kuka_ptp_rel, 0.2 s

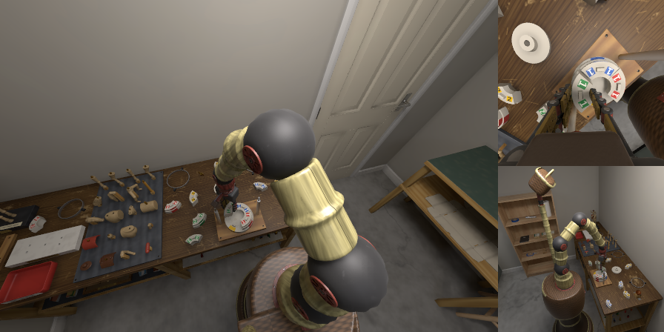R joints -23 7 37 108 0 28 66, 442 177 942, 0 0 -100, -68 -73 0, 39. Torso joints 278. Base. Head -13 52. Camera 49 176 1762, 59 -14 -79, -23 -97 0

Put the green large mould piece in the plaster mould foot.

PTP_REL {A1 0.07, A2 1.56, A3 1.23, A4 -0.49, A5 0.01, A6 -2.32, A7 -0.09}
GRIP(26.6)
